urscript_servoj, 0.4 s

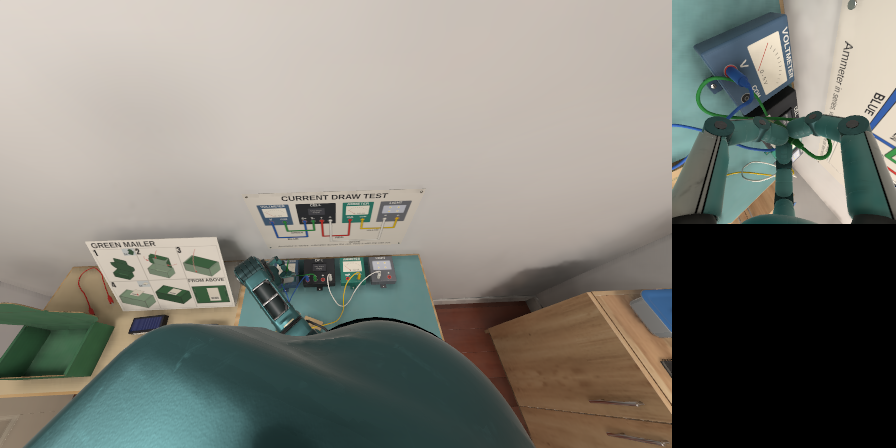R joints -74 13 89 -1 -94 85, 286 369 113, 67 -3 -74, 72 -23 66, 4, tips 0 -4 131, 11 6 137, -13 8 138. Torso joints 802. Base. Head 31 54. Camera 92 38 887, 50 30 -81, 52 -85 0
servoj([-1.2952, 0.2228, 1.5555, -0.0183, -1.6392, 1.4901])
rq_move(247)
set_thumb([0.000, -0.004, 0.131])
set_index([0.011, 0.006, 0.137])
set_middle([-0.013, 0.008, 0.138])
set_torso([0.802])
set_base([0.000, 0.000, 0.0000])
set_head([0.5491, 0.9489])

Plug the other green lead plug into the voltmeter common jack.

rq_move(255)
set_thumb([0.000, -0.001, 0.130])
set_index([-0.003, -0.002, 0.125])
set_middle([0.002, 0.000, 0.126])
set_base([0.000, 0.000, -0.0001])
set_head([0.5481, 0.9490])
